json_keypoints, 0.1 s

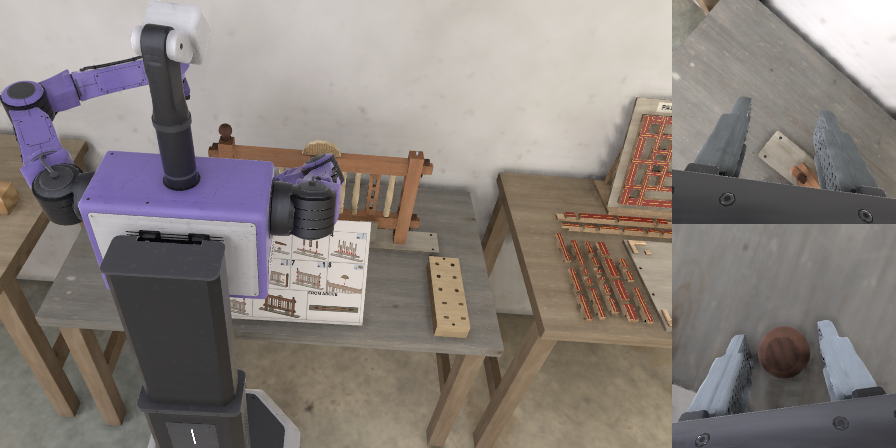R 368 82 28, -23 41 -88, 87 49 0, 55. L 585 180 401, 41 23 -88, 49 -87 0, 52. Base. Camera -744 -264 1276, 72 -3 -69, 2 -100 7
{"right": {"points": [395.8, 33.0, 134.2, 335.8, 64.0, 28.3, 400.9, 100.3, 28.3]}, "left": {"points": [536.1, 151.6, 506.6, 603.3, 148.3, 400.8, 567.6, 211.1, 400.8]}, "base": [0.0, 0.0, 0.000]}

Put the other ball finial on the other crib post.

{"right": {"points": [395.8, 32.9, 134.4, 359.6, 77.2, 28.4, 377.1, 87.0, 28.4]}, "left": {"points": [536.1, 151.7, 506.6, 603.3, 148.4, 400.9, 567.6, 211.1, 400.9]}}
